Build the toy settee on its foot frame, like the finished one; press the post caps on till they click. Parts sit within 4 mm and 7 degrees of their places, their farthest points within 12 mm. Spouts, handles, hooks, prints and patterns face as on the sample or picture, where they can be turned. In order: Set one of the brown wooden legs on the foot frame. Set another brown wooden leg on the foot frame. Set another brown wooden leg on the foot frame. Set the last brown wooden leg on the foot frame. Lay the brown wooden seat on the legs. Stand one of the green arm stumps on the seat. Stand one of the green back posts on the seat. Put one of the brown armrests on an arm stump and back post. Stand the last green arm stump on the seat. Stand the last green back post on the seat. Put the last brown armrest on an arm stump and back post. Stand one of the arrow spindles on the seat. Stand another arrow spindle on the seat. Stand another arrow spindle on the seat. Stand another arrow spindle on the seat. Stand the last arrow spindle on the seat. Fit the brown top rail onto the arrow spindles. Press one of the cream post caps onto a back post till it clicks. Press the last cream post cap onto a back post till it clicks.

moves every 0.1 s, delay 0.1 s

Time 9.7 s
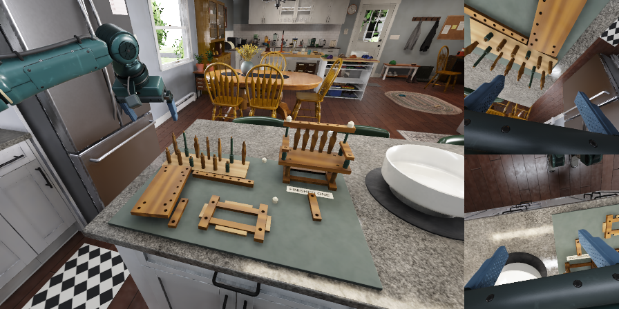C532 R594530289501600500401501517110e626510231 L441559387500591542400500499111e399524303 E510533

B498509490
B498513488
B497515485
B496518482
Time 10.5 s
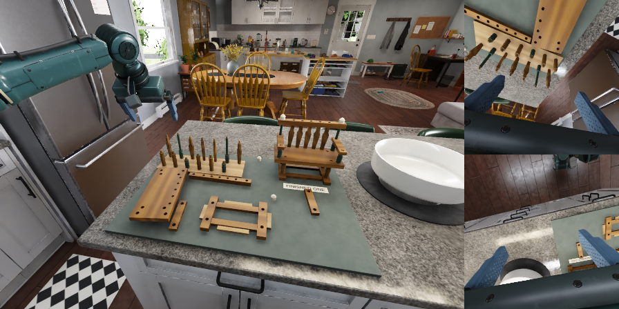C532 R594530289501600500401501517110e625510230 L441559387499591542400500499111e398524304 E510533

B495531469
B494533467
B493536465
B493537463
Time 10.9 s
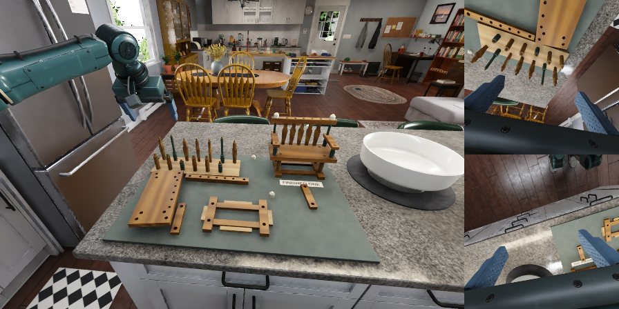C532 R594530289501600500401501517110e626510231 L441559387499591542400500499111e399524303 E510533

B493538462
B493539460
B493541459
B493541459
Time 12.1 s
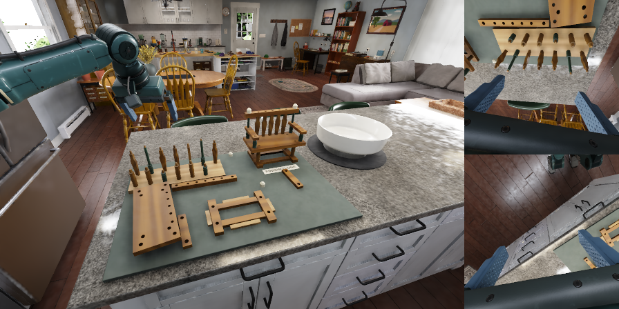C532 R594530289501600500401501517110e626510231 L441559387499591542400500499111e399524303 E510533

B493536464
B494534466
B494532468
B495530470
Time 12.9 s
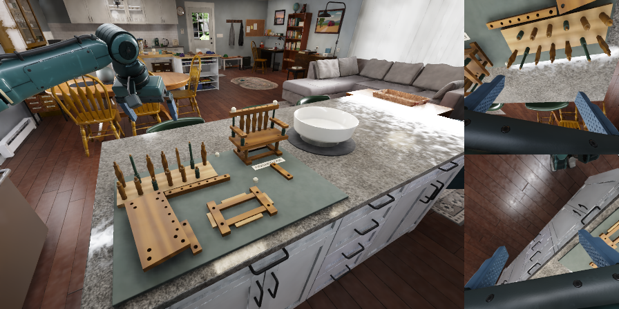C532 R594530289501600500401501517110e626510231 L441559387500591542400500499111e399524303 E510533

B497516483
B498513486
B498510490
B498507493
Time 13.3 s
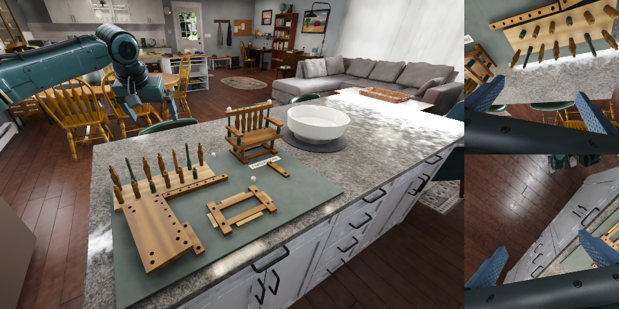C532 R594530289501600500401501517110e626510231 L441559387500591542400500499111e399524303 E510533

B499504496
hold
hold
hold
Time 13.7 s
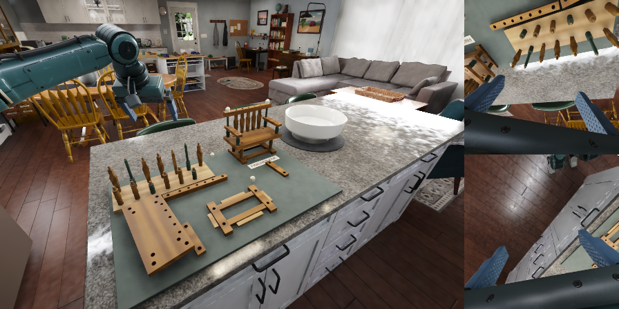C532 R594530289501600500401501517110e626510231 L441559387500591542400500499111e399524303 E510533

hold
hold
L500506500
L500514500500500500460
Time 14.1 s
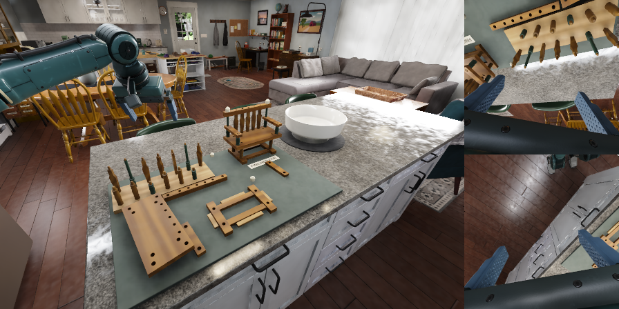C532 R594530289501600500401501517110e626510231 L441559387500591542400500499111e399524303 E510533

L499527500500500500460
L498538499500500500460
L498547499499500501460
L498549499499500501460e495515499
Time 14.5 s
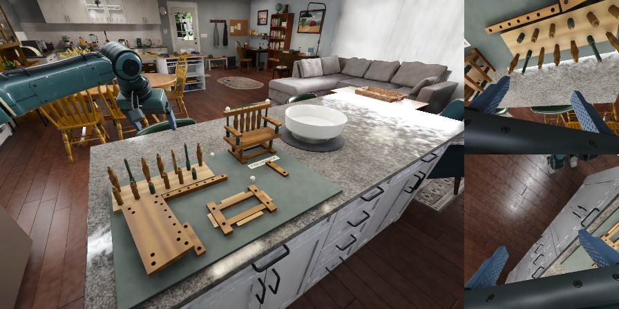C532 R594530289501600500401501517110e626510231 L441569386499591542400500499091e397528303 E510533

L498551499499500500460
L498549499500500500462
L498548499
L498543499
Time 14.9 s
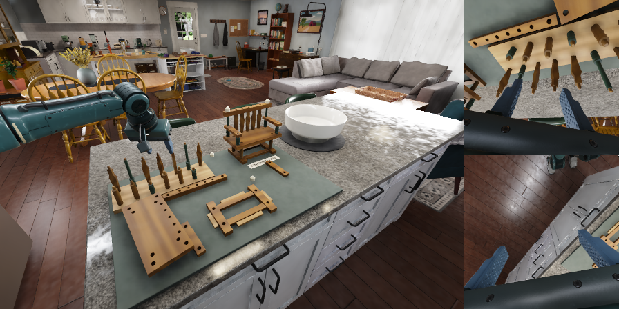C532 R594530289501600500401501517110e626510231 L440589386499591541400499499055e396535303 E510533

L499532499
L499520500
L500509500
hold
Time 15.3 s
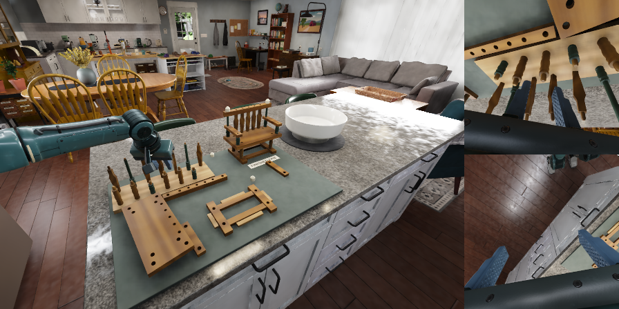C532 R594530289501600500401501517110e626510231 L440603385499591541400499499035e395541303 E510533

hold
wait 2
L500504500
L500511500e502501502
L500520501499500500500e504503503
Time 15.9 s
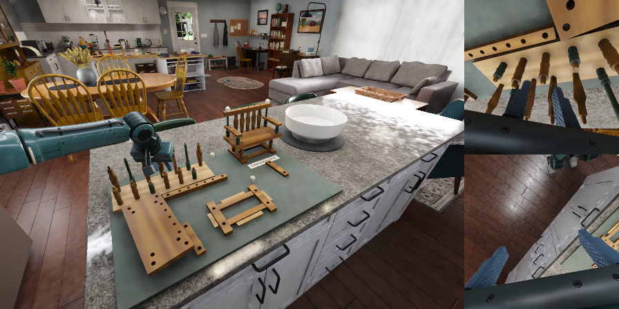C532 R594530289501600500401501517110e626510231 L440604385499591541400499499035e395541303 E510533

L500524501
L500522500
L500515500
L500507500
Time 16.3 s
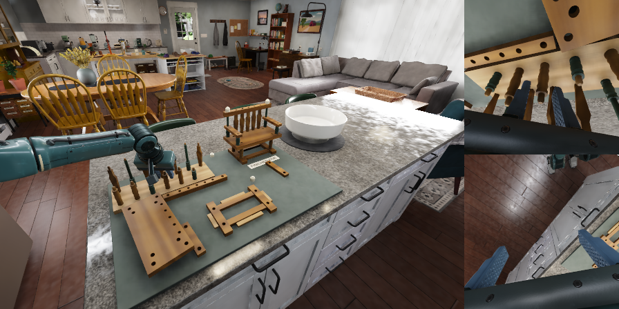C532 R594530289501600500401501517110e626510231 L439613385499591540400499499035e397544304 E510533

hold
hold
L500500500500500501465
hold
L500500500500500500500
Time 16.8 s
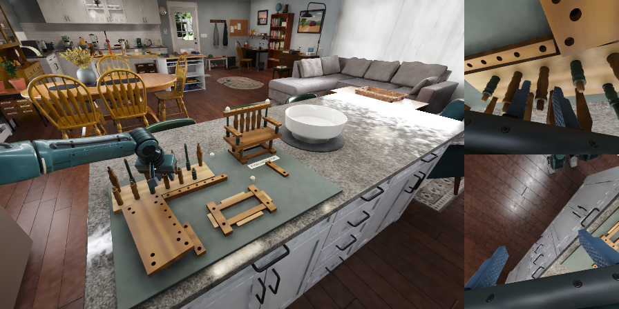C532 R594530289501600500401501517110e626510231 L440615385498591541400498499035e397545305 E510533

hold
hold
hold
L500499500
L500494500
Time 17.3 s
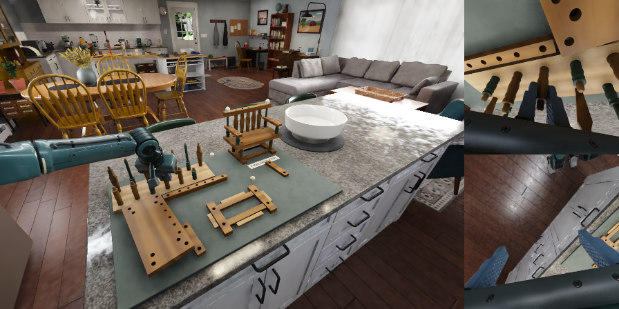C532 R594530289501600500401501517110e626510231 L440615385498591541400498499016e397545305 E510533

L501488500
L505482499
L512480499
L526484499
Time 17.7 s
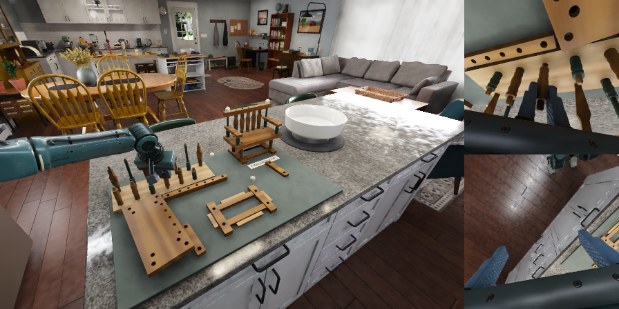C532 R594530289501600500401501517110e626510231 L440611385498591541400498499016e397543304 E510533

L541492498
L551498497e529496518
L556500497e534496519
L557500497e537497518
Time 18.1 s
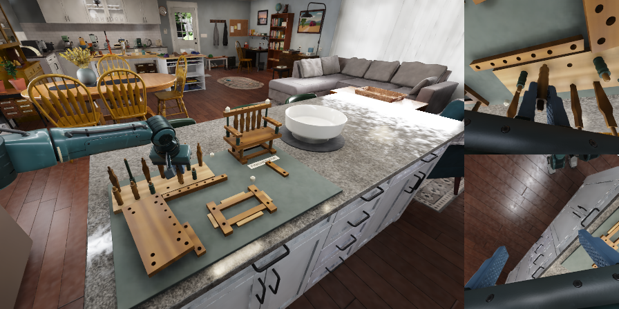C532 R594530289501600500401501517110e626510231 L455607384498591541400498499016e405541309 E510533

L557500497
L557500497
L557500498
L557500497
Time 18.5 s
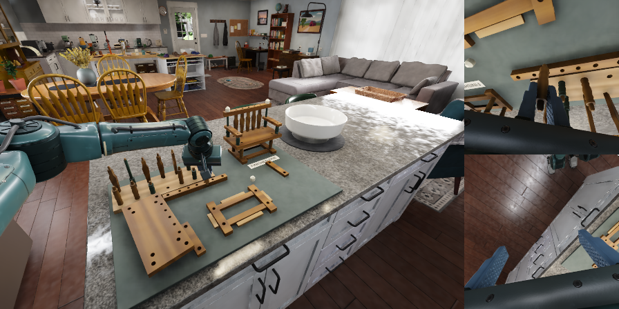C532 R594530289501600500401501517110e626510231 L476606384498591541400498499016e421541317 E510533

L558501497e549501507
L556501497e550500504
L552501498
L547505498
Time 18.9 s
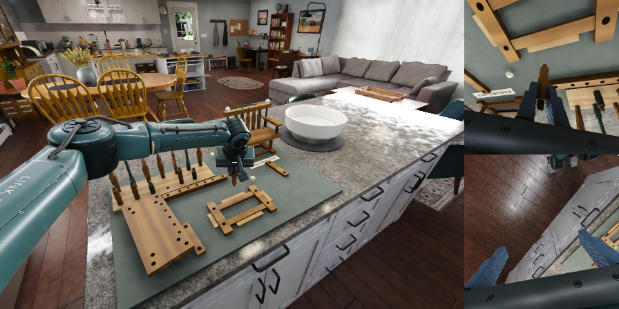C532 R594530289501600500401501517110e626510231 L503607383498591541400498499016e441542320 E510533

L540507498
L525506498
hold
hold
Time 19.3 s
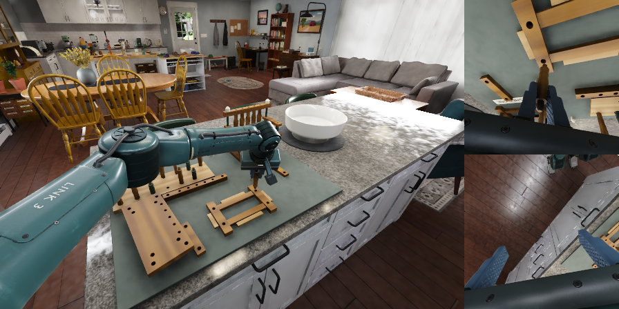C532 R594530289501600500401501517110e626510231 L518609382498591541400498499016e458545319 E510533

hold
hold
hold
L500504501
L500509502
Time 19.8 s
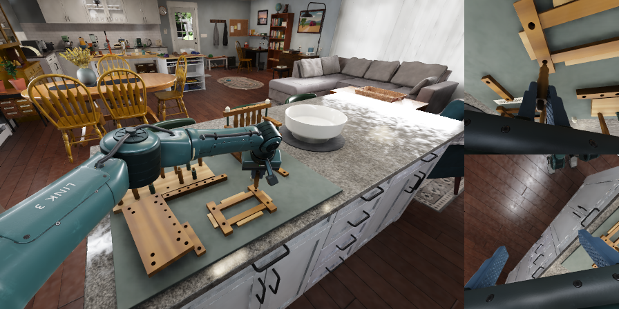C532 R594530289501600500401501517110e626510231 L519609382498591541400498499016e458545319 E510533

L501511501
L500511501
L500511501
L500513501
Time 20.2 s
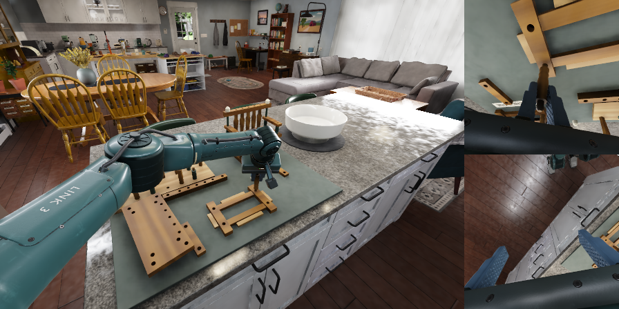C532 R594530289501600500401501517110e626510231 L519613382498591541400498499016e459548319 E510533

L500516502
L500517502499500500500
L500514502
L500513502
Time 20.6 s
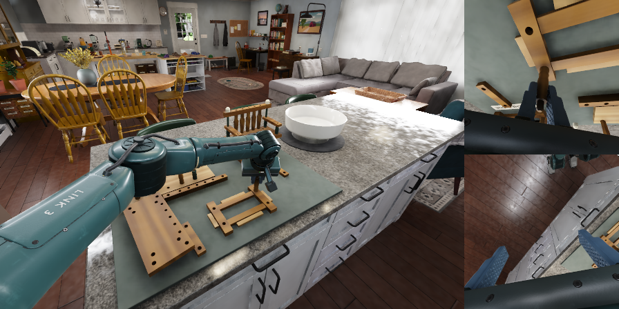C532 R594530289501600501401501517110e626510231 L519615383498591541400498499016e460550319 E510533

L500509501
L500506500500500500500
L500505500
hold
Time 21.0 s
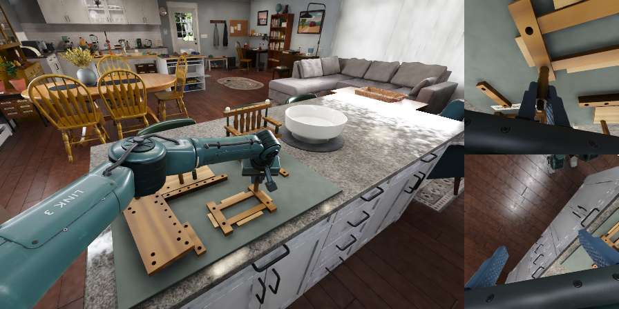C532 R594530289501600501401501517110e626510231 L519615383498591542400498499016e459549319 E510533

hold
L500502500e500497500
L500501500500500500515
hold
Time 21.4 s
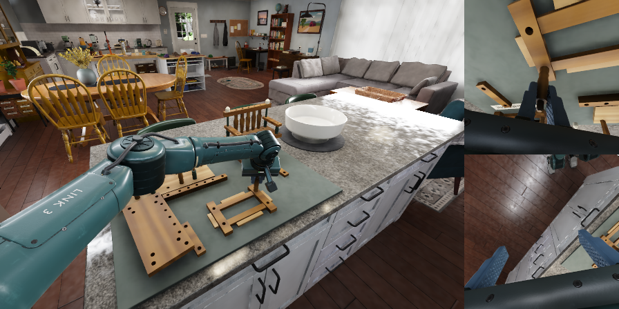C532 R594530289501600500401501517110e626510231 L519615382498591542400498499016e459549318 E510533

L500500500
hold
L500498500
L500494500
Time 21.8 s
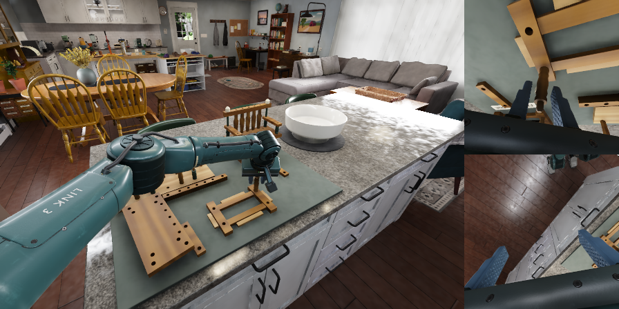C532 R594530289501600500401501517110e626510231 L519615382498591542400498499031e459548318 E510533

L500488499
L499479499
L495472499499500500500
L484470498
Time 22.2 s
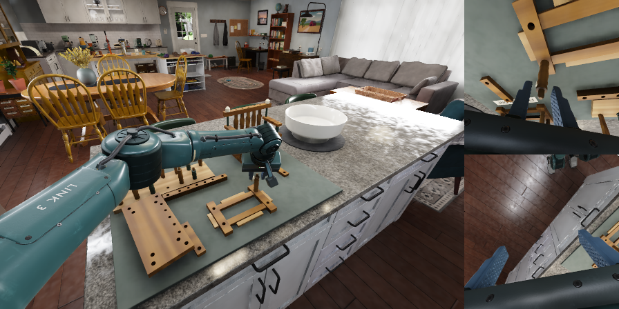C532 R594530289501600500401501517110e626510231 L519609382498591542400498499031e458546319 E510533

L472472496499500500504
L459477495498500500500e455483502
L451482493497500500500e449484499
L447490493497500500500e448489496
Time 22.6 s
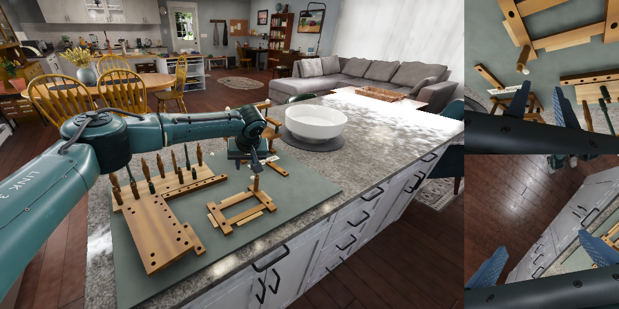C532 R594530289501600500401501517110e626510231 L506598380498592540400498499035e445539320 E510533

L445495492497500500500e449493493
L444499492497500500500
L443500492497500500500
L443500492497500500500
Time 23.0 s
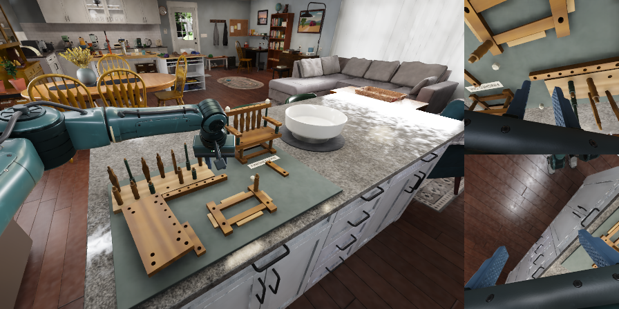C532 R594530289501600500401501517110e626510231 L483596377499593536400499499035e424536317 E510533

L443500492
L444501492497500501500e458499478
L443501492497500501500e462498477
L444500492497499500500
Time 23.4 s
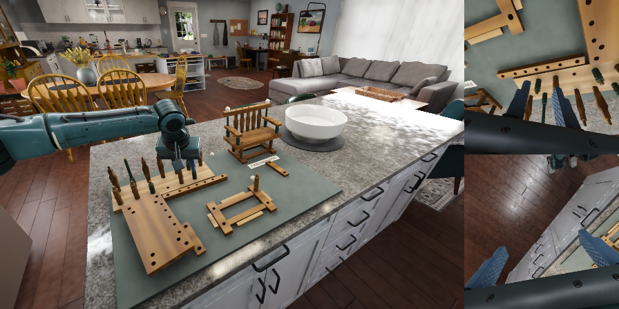C532 R594530289501600500401501517110e626510231 L460596373498595533400498500035e404537309 E510533

L443501492497499500500
L444500492497500500500
L443501492
L445504492498500500500
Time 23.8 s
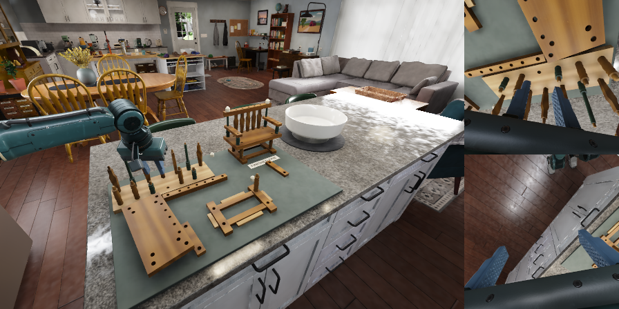C532 R594530289501600500401501517110e626510231 L439596370499596529400499499035e390538298 E510533

L446509492497500501500e479503475
L448515493497500501500e483503478
L453518494498500500500
L465516495
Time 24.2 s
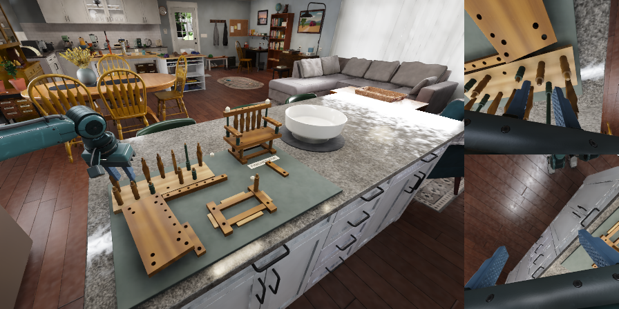C532 R594530289501600500401501517110e626510231 L414600366499597525400499500035e380540287 E510533

L477510497499500500500
L490504498
hold
hold
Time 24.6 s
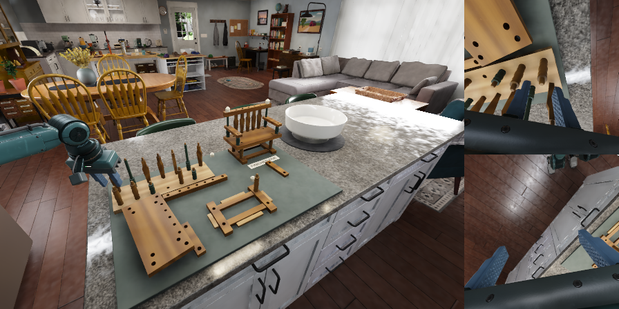C532 R594530289501600500401501517110e626510231 L406604365499597524400499500035e377542283 E510533

hold
L501505500
L501512500
L500520501500499500500
L500524501
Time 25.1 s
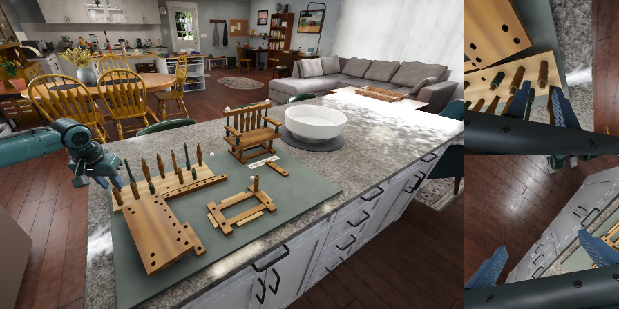C532 R594530289501600500401501517110e626510231 L406607365499597524400499500035e377542283 E510533

L500522500
L500516500
L500508500
hold
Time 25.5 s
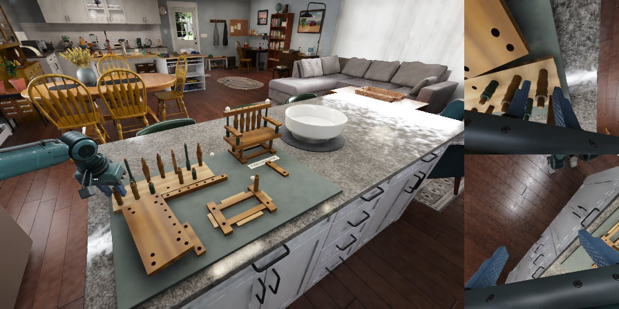C532 R594530289501600500401501517110e626510231 L406615365499597524400499499035e378544284 E510533

hold
L500500500500500500465
hold
hold
hold
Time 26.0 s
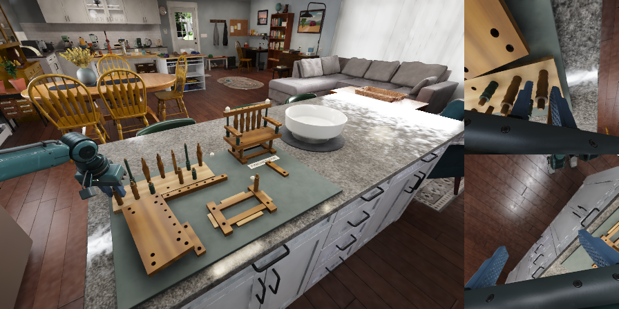C532 R594530289501600500401501517110e626510231 L406615365499597524400499499024e378544284 E510533

hold
hold
L500499500
L500495500
L500490499
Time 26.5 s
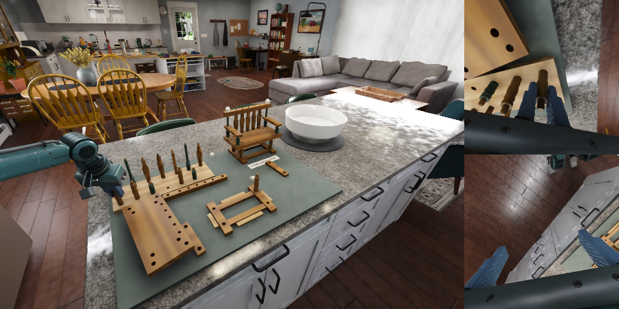C532 R594530289501600500401501517110e626510231 L406615365499597524400499499016e378544284 E510533

L503482499
L508477499
L522476499
L535481497e508491511
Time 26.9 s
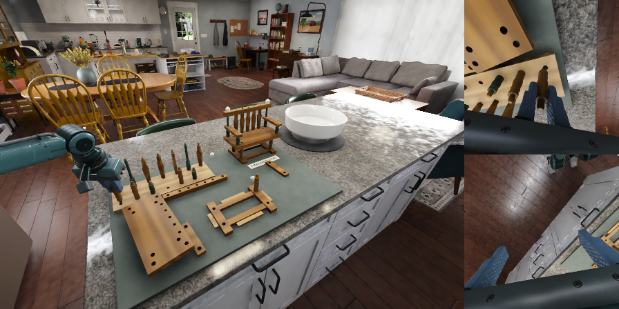C532 R594530289501600500401501517110e626510231 L407610365499597524400499499016e378543284 E510533

L542488497
L543494497
L546499497
L550500497
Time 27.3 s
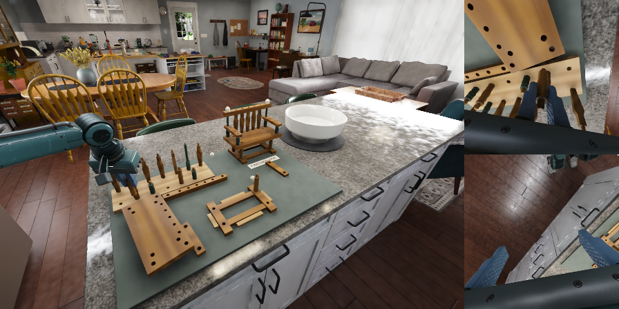C532 R594530289501600500401501517110e626510231 L423603364498597524400499499016e381540289 E510533

L553500497e523495525
L554500496
L554500496
L553500496
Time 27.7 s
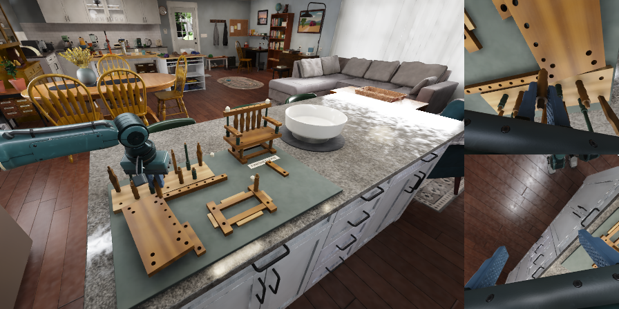C532 R594530289501600500401501517110e626510231 L444603363498597525400498499016e390539299 E510533

L552500497
L551502497e535498523
L551509497e538499522
L548514497
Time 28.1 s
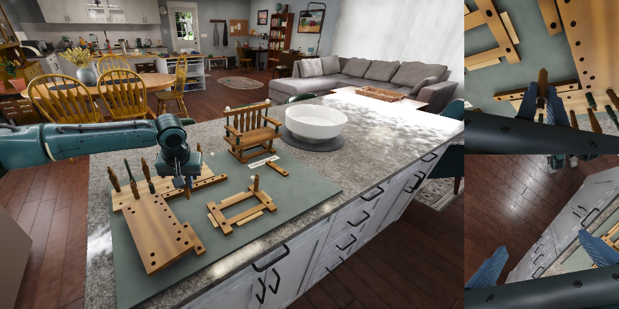C532 R594530289501600500401501517110e626510231 L466603361498597525400498499016e404538309 E510533

L538515497
L525511498
L512506499
hold
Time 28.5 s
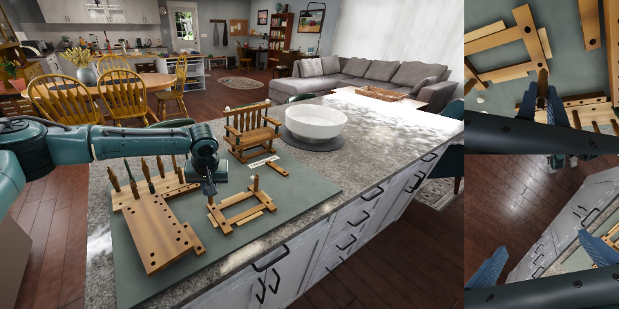C532 R594530289501600500401501517110e626510231 L481608360498597525400498499016e416540315 E510533

hold
hold
hold
L500504501
L500509501500501501500
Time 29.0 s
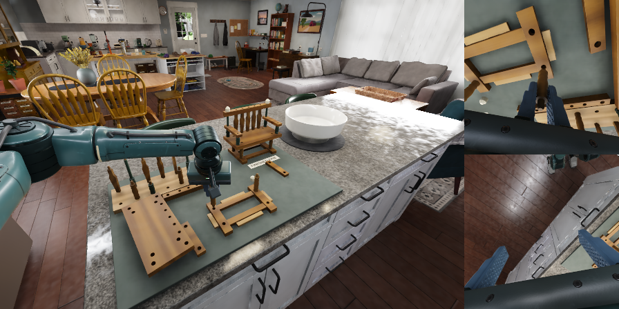C532 R594530289501600500401501517110e626510231 L483609360498597525400499499016e417541315 E510533

L500511501
L500510501
L500511500499500500500
L500513500
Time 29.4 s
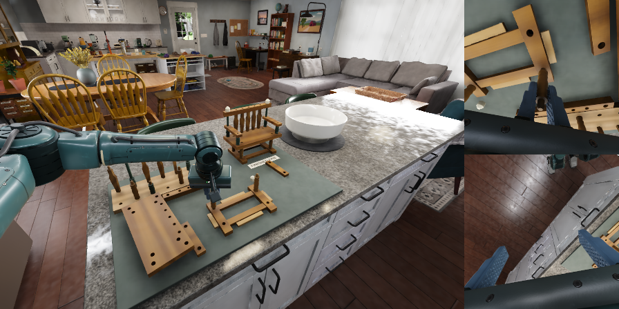C532 R594530289501600500401501517110e626510231 L483613361498597525400498500016e418543316 E510533

L500516501
L500516501
L500514501
hold
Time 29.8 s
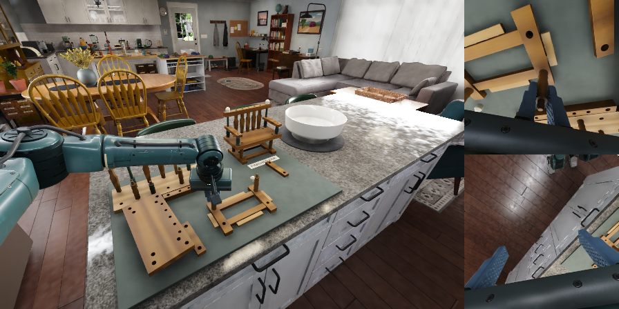C532 R594530289501600501401501517110e626510232 L483615362498597525400498499017e419544317 E510533

L499509500
L499504499499500500500
L500501499
L500500498
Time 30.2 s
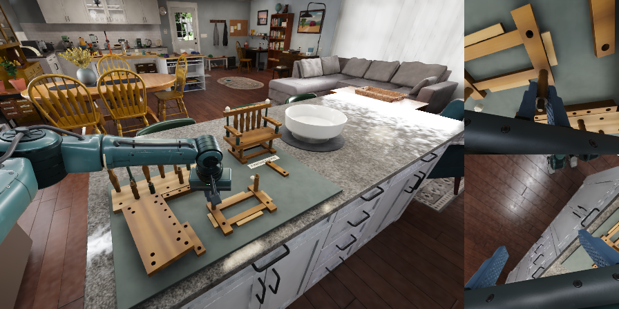C532 R594530289501600500401501517110e626510231 L483615361498597525400498499016e418544316 E510533

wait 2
L500500500
hold
L500500500500500500500
L500500499501500500500
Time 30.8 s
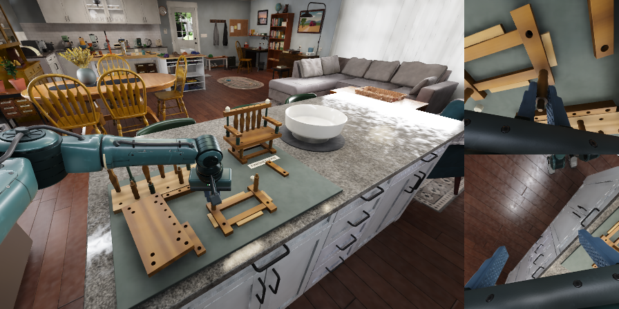C532 R594530289501600500401501517110e626510231 L483615361498597525400498499016e418544316 E510533

L500500499502500499514
L500500499502500499500
hold
hold
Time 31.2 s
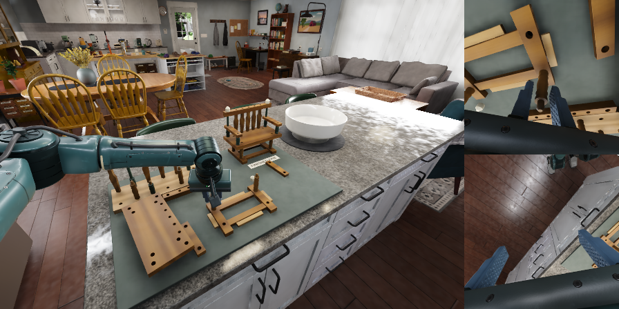C532 R594530289501600500401501517110e626510231 L483615360499596527400499499030e417544316 E510533

L499499501
L499495501
L499489500e501491500
L499480500
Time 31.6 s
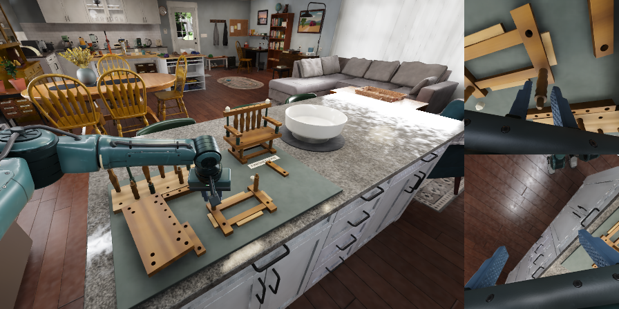C532 R594530289501600500401501517110e626510231 L483614360499596527400499499030e417544315 E510533

L497473503
L489476511
L480483520500500500504
L470493529499500500500
